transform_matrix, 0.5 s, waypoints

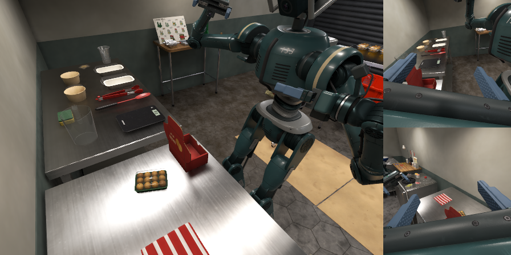R 345 -121 501, 60 80 -7, 78 -56 30, 110. L 305 257 346, 16 -98 -7, -92 -13 -37, 110. Base. Camera 776 600 606, -35 -72 -60, -90 44 0
right matrix: -0.198 0.776 0.599 0.345 0.232 -0.557 0.798 -0.121 0.952 0.297 -0.069 0.501; gripper: 0.110
left matrix: -0.358 -0.919 0.164 0.305 -0.126 -0.127 -0.984 0.257 0.925 -0.373 -0.070 0.346; gripper: 0.110
base: 0.000 0.000 0.000

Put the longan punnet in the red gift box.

right matrix: -0.198 0.775 0.599 0.345 0.232 -0.557 0.797 -0.121 0.952 0.297 -0.070 0.501
left matrix: -0.358 -0.919 0.164 0.305 -0.125 -0.127 -0.984 0.257 0.925 -0.373 -0.070 0.346
base: 0.002 -0.012 0.010
